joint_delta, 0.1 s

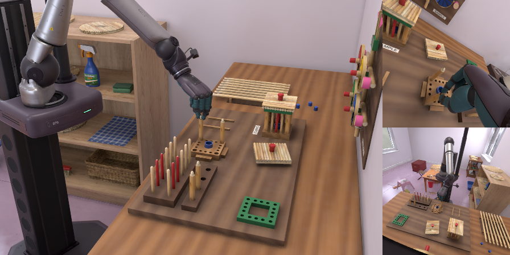R joints -42 26 1 110 -66 28 97, 475 292 128, 5 0 -100, 100 4 5, 0, tips 15 37 124, 17 55 125, 7 43 71, -10 40 64, -21 39 57. Torso joints 671. Base. Camera 1224 -633 684, -58 68 -45, 76 65 0

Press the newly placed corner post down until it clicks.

R496504496502491496511500t502510497i502491496m500500497r500500497l501501498 B500500500
